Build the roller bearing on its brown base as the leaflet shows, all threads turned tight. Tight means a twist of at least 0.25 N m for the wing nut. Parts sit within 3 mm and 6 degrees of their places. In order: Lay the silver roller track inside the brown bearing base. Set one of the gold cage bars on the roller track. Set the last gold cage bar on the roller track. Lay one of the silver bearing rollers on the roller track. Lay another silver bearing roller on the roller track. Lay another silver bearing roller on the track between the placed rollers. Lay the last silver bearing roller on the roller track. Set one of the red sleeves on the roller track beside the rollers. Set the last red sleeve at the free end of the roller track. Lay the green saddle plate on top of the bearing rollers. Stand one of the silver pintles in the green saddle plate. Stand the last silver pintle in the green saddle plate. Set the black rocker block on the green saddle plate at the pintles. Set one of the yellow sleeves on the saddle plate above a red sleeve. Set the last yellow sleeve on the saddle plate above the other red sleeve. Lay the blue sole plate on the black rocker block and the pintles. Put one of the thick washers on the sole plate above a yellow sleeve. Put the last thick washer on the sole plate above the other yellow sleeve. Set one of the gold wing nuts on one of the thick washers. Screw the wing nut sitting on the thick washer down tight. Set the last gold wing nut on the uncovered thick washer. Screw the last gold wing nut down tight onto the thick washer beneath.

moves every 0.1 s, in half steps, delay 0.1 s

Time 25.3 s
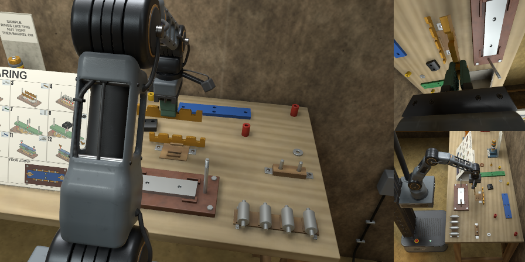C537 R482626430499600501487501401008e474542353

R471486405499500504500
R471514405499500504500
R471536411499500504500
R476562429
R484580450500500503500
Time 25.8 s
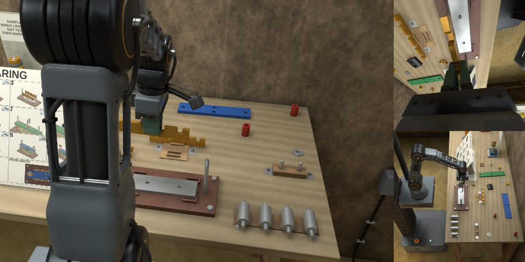C537 R474627404496600501487500401008e470533332

R490592466
R493594478
R497584486
R498570490
R498550493
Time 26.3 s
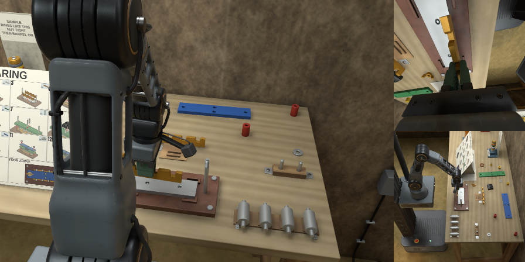C537 R471649397495600501487500401008e471536341

R498532496
R500514500
hold
hold
hold
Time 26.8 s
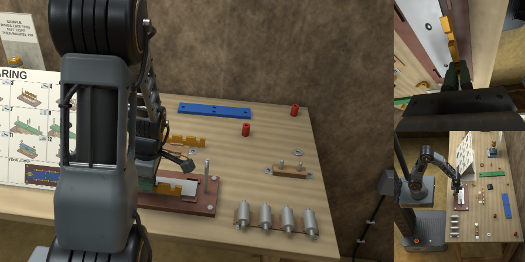C537 R471657396495600501487500401008e471538347

R500500500
R499504499500500503500
R499506499
R501508499
R501508501
R502506504
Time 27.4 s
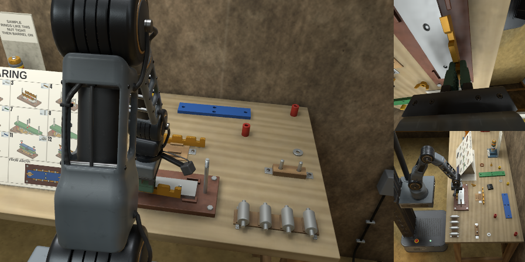C537 R471659396493600501487500401008e472539349

R503502506
R506500505
R507500504
R510498501
R511498500
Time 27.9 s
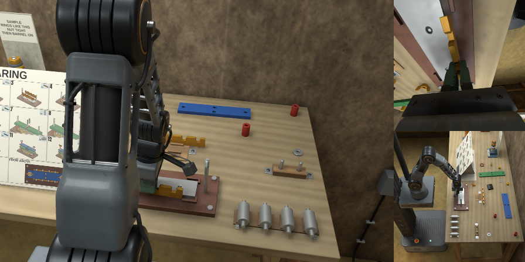C537 R472660397493600501487500401008e472540350

R513498498
R513498498
R511498500
R510498498
R511498500
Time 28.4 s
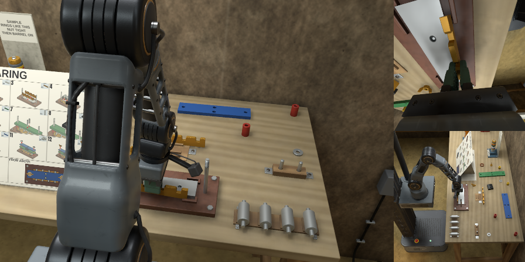C537 R476660397493600501487500401008e474540350

R513498498
R513498498
R510498498
R510498498
R510498498
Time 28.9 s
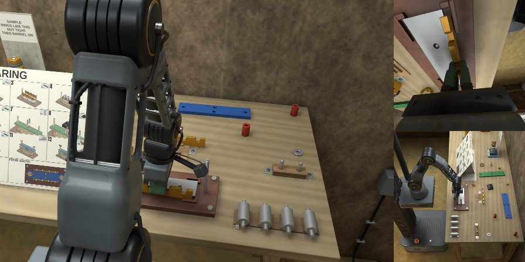C537 R479660397493600501487500401008e475540350

R507500498500500497500
R503504500500500494500
R500506500500500494500
R499504499500500494500
R499504499498500496500
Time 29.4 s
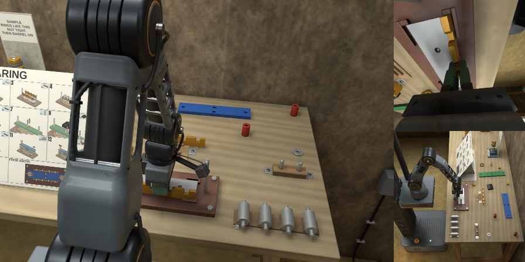C537 R480662396496600501487500401008e475541351

R499504499498500496500
hold
hold
hold
R500500500500500500510
R500500500500500500508
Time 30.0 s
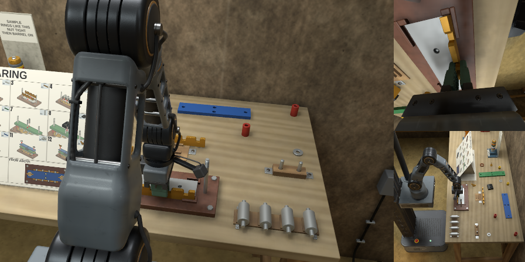C537 R480663396500600500487500401008e474541352

hold
hold
hold
hold
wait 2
R500478500
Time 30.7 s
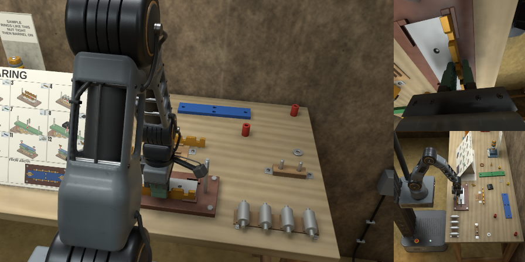C537 R480663396500600500487500401016e474541352

R500458508
R506462541500500497500
R510478577498500493514
R512490601498500490500
R514496606498500490500
